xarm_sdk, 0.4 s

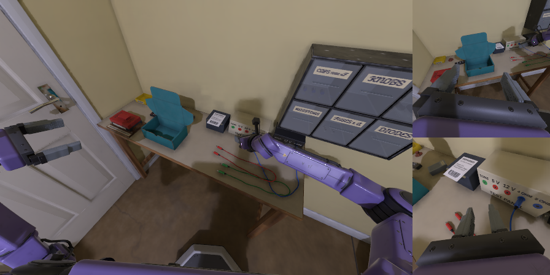R 620 -136 875, 75 27 -61, 34 -94 1, 34. L 388 432 1097, 81 -49 -32, -58 -77 -28, 94. Base. Camera 130 5 1386, 69 4 -73, 6 -100 0
right.set_servo_cartesian([619.5, -136.2, 875.3, 179.3, -52.3, 20.7])
right.set_gripper_position(304)
left.set_servo_cartesian([388.5, 431.9, 1096.8, -139.4, -64.8, -74.9])
left.set_gripper_position(850)
base.move(0.0, 0.0, 0.0)

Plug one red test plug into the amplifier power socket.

right.set_servo_cartesian([600.4, -90.6, 866.9, 179.6, -54.2, 52.1])
left.set_servo_cartesian([388.6, 431.9, 1096.7, -139.5, -64.7, -74.9])
base.move(0.1, 0.0, 0.0)
